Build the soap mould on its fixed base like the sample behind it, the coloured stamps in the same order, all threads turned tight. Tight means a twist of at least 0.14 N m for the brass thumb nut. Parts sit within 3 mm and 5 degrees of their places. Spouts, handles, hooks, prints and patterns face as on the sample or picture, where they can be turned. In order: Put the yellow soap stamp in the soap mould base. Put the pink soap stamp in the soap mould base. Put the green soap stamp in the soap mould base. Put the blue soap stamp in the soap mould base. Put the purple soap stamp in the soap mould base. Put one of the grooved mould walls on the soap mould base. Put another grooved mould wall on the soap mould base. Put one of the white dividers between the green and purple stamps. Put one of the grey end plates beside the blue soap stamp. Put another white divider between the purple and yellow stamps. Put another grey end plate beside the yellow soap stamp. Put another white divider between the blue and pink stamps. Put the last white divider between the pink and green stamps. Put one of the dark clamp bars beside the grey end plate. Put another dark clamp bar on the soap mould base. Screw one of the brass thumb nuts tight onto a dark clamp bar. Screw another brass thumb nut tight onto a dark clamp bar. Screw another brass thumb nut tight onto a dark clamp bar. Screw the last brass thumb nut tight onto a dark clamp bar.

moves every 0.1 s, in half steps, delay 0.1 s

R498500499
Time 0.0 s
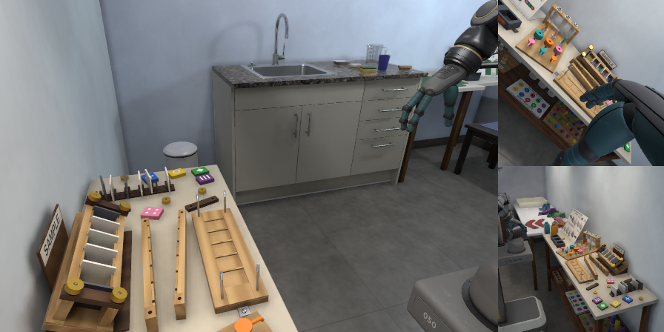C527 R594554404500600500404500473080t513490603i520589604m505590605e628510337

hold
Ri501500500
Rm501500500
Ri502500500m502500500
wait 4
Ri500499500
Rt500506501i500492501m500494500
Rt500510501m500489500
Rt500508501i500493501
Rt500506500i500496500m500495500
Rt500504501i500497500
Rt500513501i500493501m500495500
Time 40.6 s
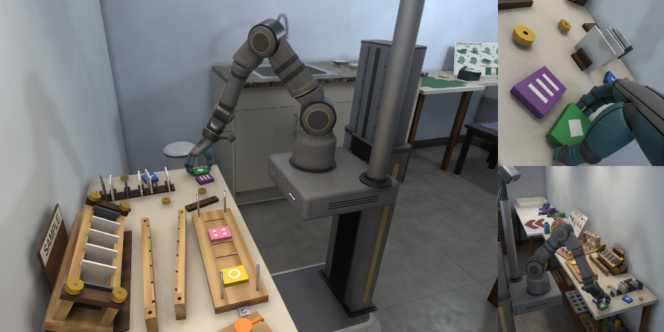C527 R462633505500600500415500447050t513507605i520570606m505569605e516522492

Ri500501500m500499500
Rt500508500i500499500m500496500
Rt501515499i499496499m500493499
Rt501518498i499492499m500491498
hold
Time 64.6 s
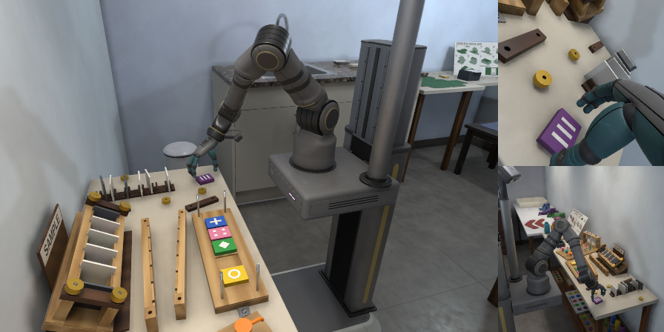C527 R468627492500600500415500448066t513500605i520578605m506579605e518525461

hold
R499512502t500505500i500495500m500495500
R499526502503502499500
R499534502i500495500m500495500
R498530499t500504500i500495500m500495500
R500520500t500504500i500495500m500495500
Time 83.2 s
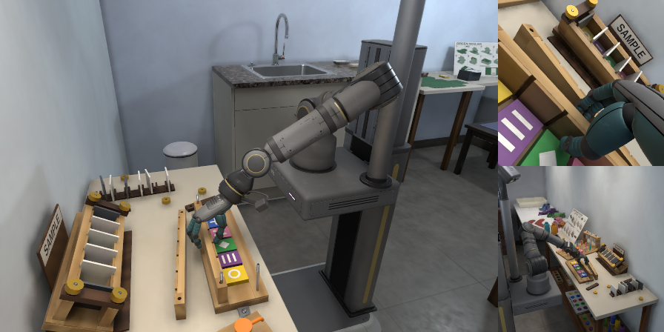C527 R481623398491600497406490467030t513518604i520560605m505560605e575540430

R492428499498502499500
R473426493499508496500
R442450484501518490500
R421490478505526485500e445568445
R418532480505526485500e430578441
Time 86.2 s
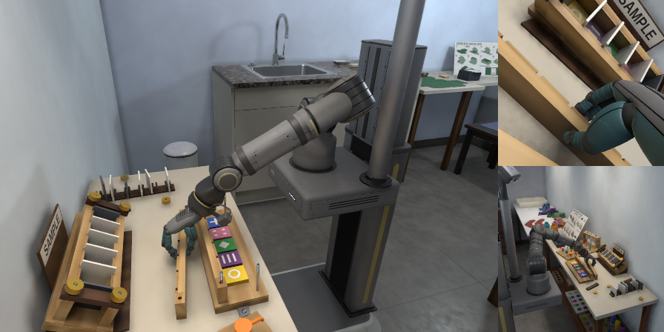C527 R466628394500600500401500484013t513526604i520551605m505552605e557544425

Re461456527
Re465464526
Re467470522
R499490502e473470522
R499474502e486470523
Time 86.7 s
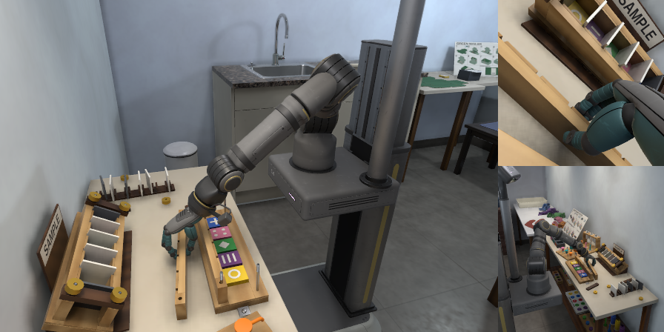C527 R466628394500600500401500483013t513526604i520552605m506552605e549536430

R499446502
R497416501
R503392503
R511380506500498500500
R532384511500496500500
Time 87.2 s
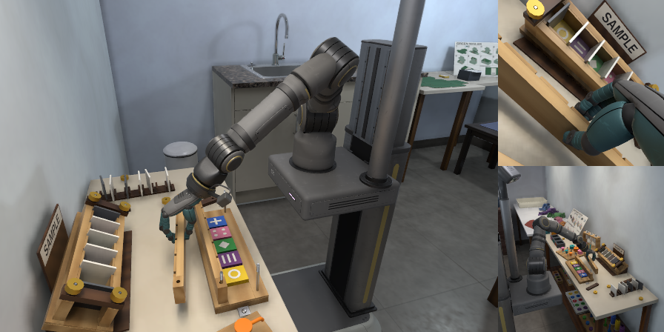C527 R467611394500600499401500483013t513526604i520552605m506552605e552527437

R563402520500492500500
R591428530500490500500
R610456537501488498500
R616484539501488498500
R615512536501488498500
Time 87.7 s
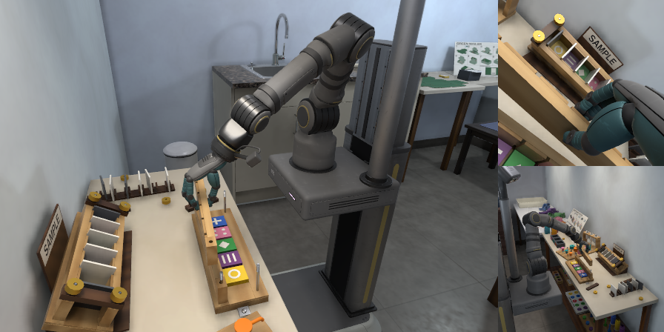C527 R485597399500600499403499476013t513526604i520552605m506552605e565516453

R597530532501490498500
R569540522
R538534513
R514522507
hold
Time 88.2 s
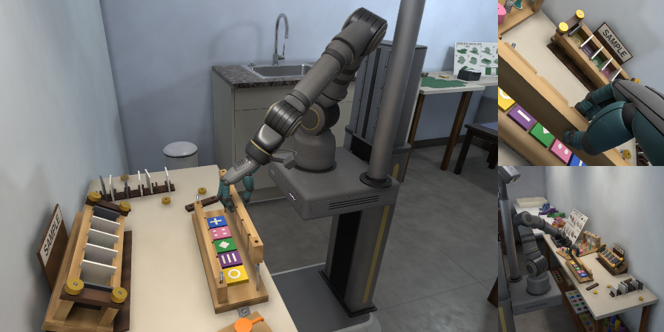C527 R499603403500600499404500472013t513526604i520552605m506552605e572515459

R499502502
R497500501500498500500
hold
hold
R499504502
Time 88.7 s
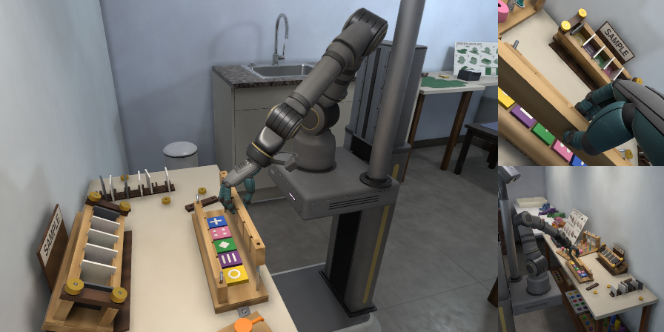C527 R499604404500600499404500471013t513526604i520552605m506552605e572515459

R499508502497500501500
R499512502i497485494
R499512502
R499514502
R497514501
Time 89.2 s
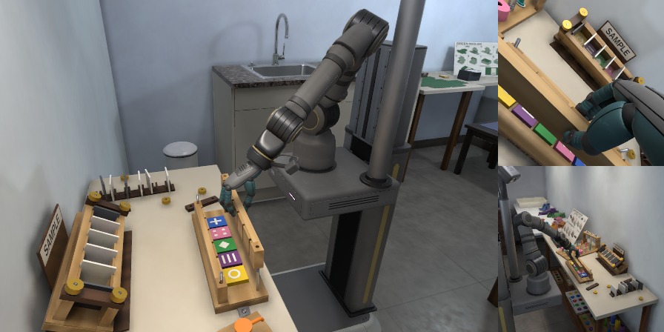C527 R499606404499600498404499471013t513526604i519552605m505552605e573516457

R497512501
hold
hold
hold
R499500502
R499492502
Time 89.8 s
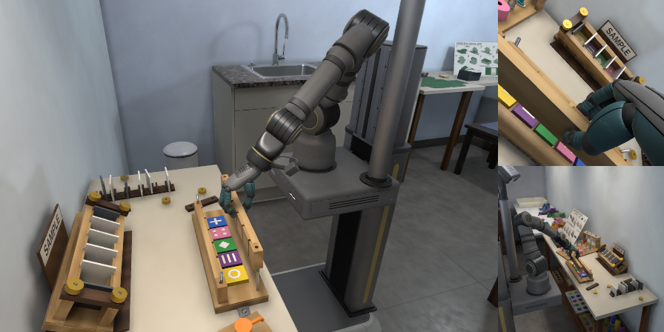C527 R499606403499600498404499471013t513526604i518551605m505551604e572516457

R499486502m499490496
R499480502
hold
hold
hold
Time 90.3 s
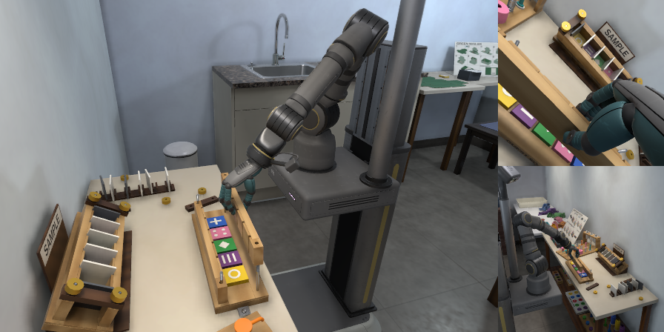C527 R499604404499600498404499471013t513526604i518551605m505552605e573515459

hold
R497498501499496502500
R497500501501494504500
R499504502
R499508502
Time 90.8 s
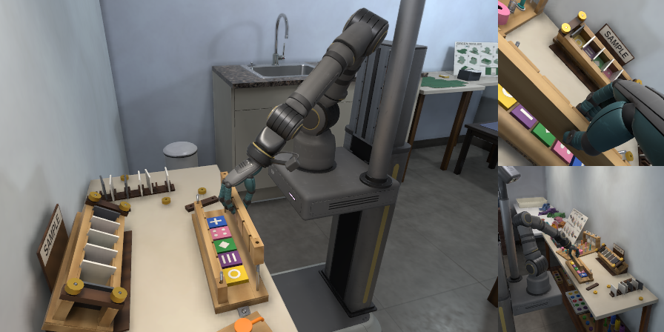C527 R499604403498600498405498469013t513526604i518551605m505552605e573515459

R499510502i499485494m500489495
R497512501t502525490
R497512501
R497514501
R497510501
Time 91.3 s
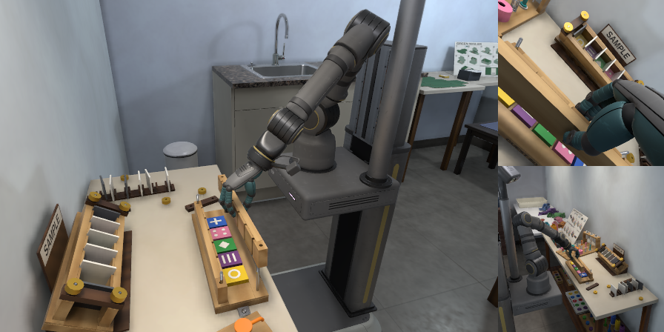C527 R499606403497600499405497469013t513526604i520551605m505552605e573516457

hold
hold
R499508502
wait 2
R499500502
R499492502
R499486502
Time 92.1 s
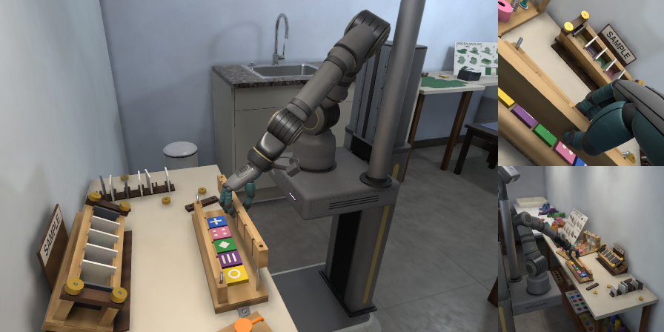C527 R499606403497600499405497469013t512526604i520551605m505551605e573516457

R499480502
R499482502
hold
hold
R497498501
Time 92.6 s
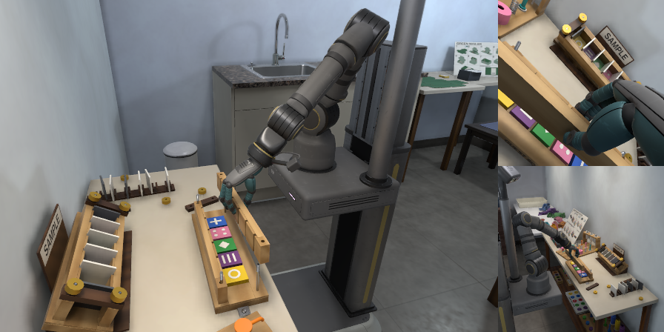C527 R499604404498600499405497469013t512526604i520551605m505552605e573515459

hold
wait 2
Re489494507
hold
R497500501500504500500t504526489e485494505
R498502499501510498500e494500494
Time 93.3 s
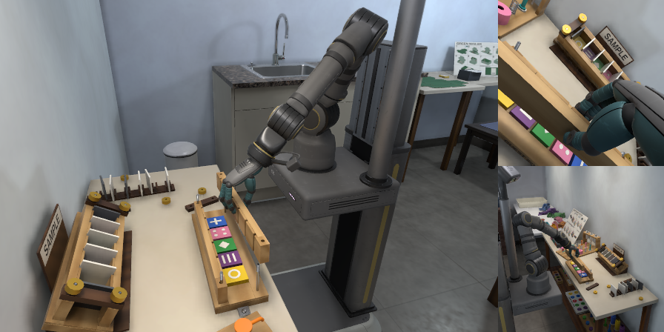C527 R499604404497600499405497469013t512526604i520551605m505552605e572515460

R498504499503510499500
R497508501503508499500
R497510501
R497512501
R497512501
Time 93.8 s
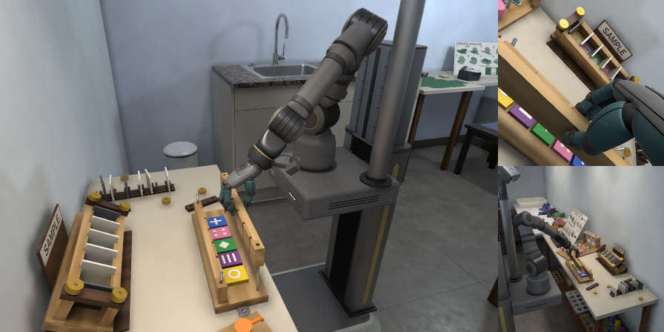C527 R499605403498600500404498474013t513526604i520551605m505552605e572516457

R499514502
R499512502
hold
hold
hold
